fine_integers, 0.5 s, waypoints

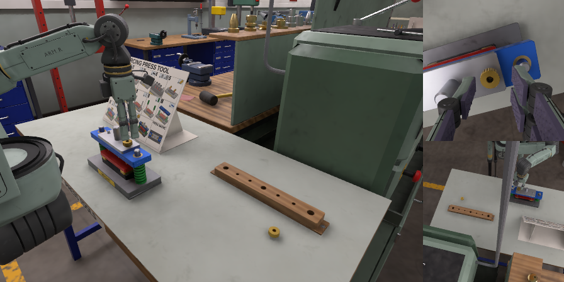R 515 172 174, 0 0 -100, -30 -96 0, 39. Base. Camera 198 -429 485, 65 60 -47, 68 -73 2
51451,17204,17404,31043,-4688,81,3917,0,0,0

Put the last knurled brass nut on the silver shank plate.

53987,7901,17071,31133,4280,77,4149,-8,30,-1
